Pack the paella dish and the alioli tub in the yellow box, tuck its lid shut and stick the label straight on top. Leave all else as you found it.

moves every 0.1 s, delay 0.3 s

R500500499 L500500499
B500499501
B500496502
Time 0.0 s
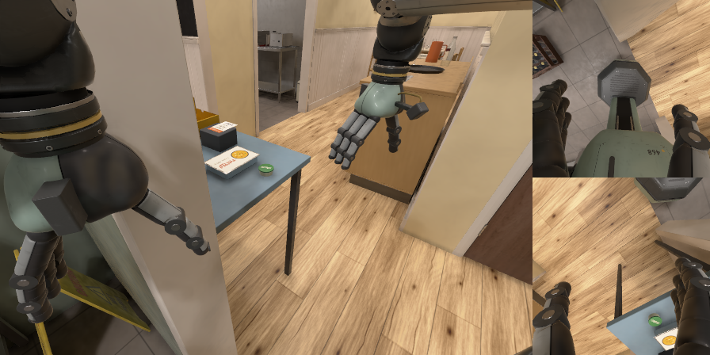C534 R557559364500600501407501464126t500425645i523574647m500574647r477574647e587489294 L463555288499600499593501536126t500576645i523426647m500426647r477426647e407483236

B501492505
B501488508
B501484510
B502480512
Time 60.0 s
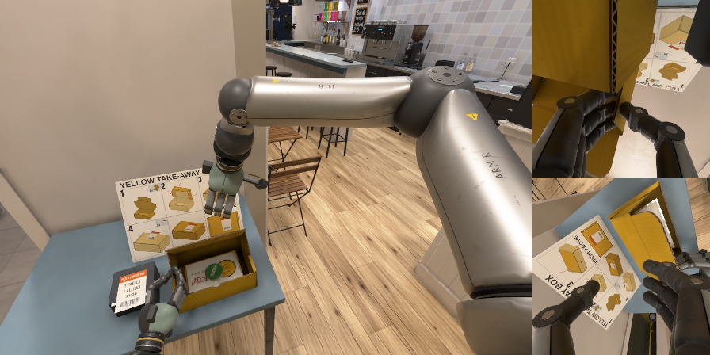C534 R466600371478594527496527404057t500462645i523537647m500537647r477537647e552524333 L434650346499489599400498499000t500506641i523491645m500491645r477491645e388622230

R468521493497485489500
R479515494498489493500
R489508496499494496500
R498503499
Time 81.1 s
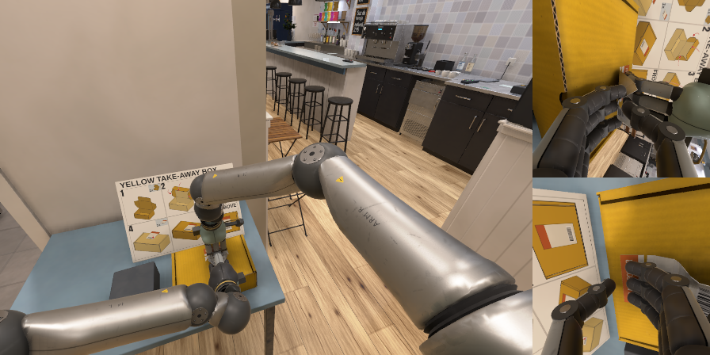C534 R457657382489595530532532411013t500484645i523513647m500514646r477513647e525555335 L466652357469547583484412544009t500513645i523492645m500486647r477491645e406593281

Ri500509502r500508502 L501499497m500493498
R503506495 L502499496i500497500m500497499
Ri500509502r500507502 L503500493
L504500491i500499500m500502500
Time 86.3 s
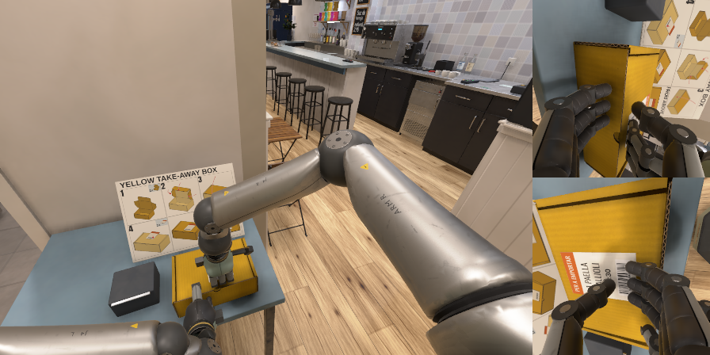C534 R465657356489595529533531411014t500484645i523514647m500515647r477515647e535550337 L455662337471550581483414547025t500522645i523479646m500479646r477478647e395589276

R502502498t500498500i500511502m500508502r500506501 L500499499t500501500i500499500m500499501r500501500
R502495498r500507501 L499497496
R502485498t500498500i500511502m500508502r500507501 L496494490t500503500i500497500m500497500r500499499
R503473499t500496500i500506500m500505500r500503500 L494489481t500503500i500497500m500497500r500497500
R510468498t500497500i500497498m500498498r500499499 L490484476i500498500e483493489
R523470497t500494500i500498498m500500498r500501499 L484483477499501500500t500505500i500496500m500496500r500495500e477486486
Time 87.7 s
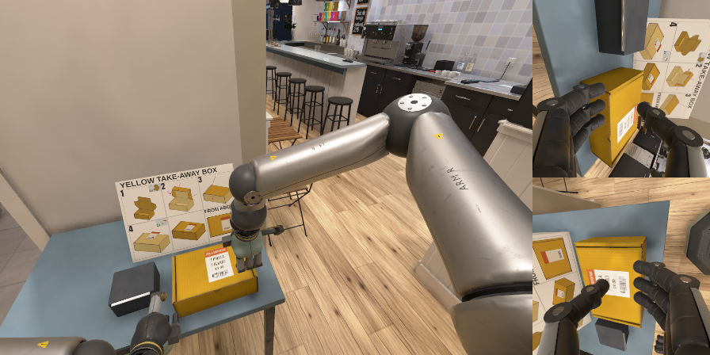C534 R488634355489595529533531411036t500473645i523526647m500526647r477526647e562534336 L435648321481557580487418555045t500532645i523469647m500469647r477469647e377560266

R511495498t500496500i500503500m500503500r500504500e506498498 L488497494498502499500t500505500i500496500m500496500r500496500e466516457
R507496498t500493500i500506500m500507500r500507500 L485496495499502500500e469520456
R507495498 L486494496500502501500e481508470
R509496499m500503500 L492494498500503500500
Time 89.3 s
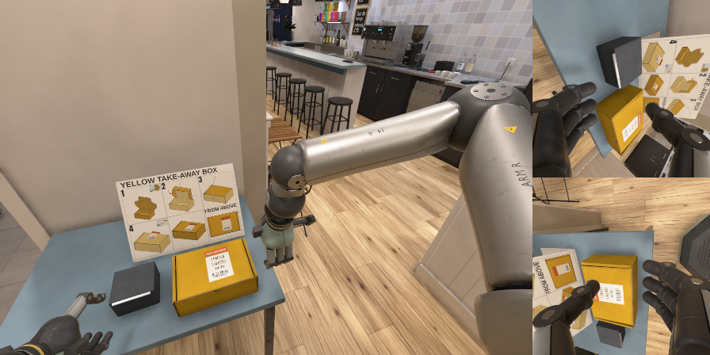C534 R503626354489595529533531411054t500463645i523535646m500535647r477535647e579530332 L406637311498569572498428569064t500542645i523459647m500460647r477460647e357556206

hold
hold
hold
hold
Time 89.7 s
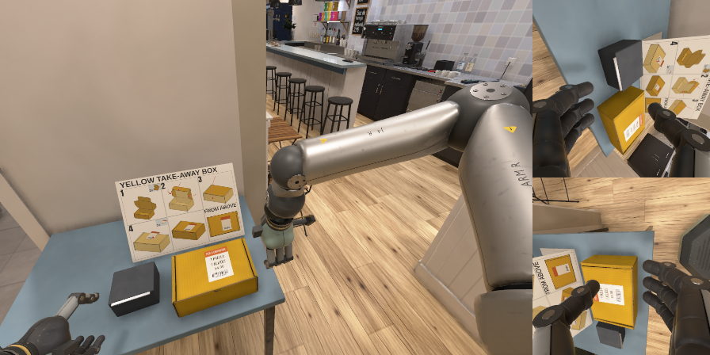C534 R503626354489595529533531411054t500463645i523535646m500535647r477535647e579530331 L405636310498570572499428570069t500544645i523457647m500457647r477457647e357556204

L501500500
hold
L500500500
hold
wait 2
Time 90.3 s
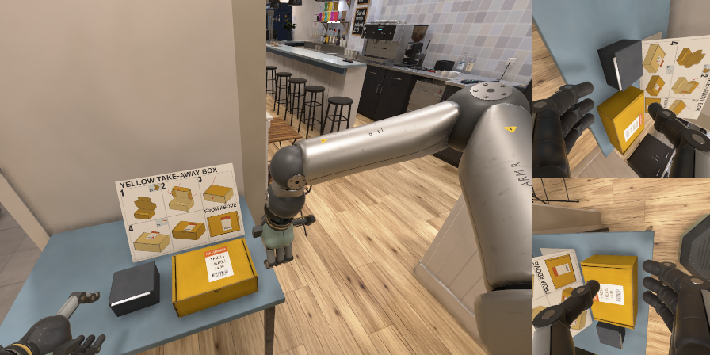C534 R503626354489595529533531411054t500463645i523535646m500535647r477535647e579530331 L405636310498570572499428570069t500544645i523457647m500457647r477457647e357556205

hold
hold
hold
hold
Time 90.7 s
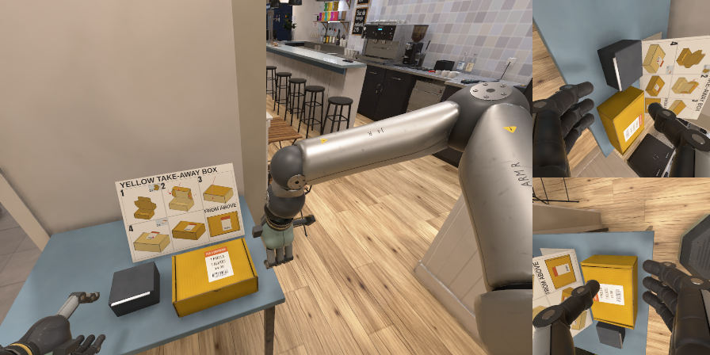C534 R503626354489595529533531411054t500463645i523535646m500535647r477535647e579530331 L405636310498570572498428570069t500544645i523457647m500457647r477457647e357556205

hold
hold
hold
hold
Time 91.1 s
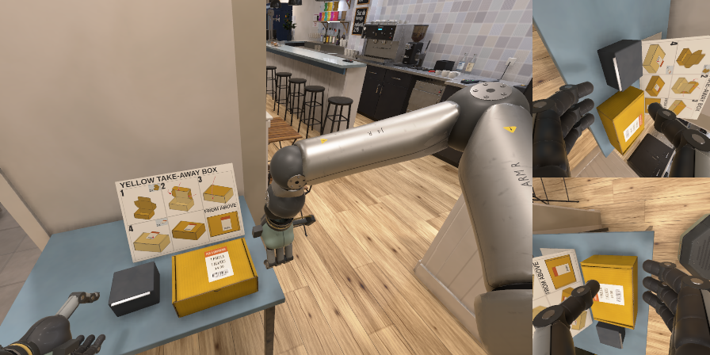C534 R503626354489595529533531411054t500463645i523535646m500535647r477535647e579530331 L405636310498570572498428570069t500544645i523457647m500457647r477457647e357556205

done
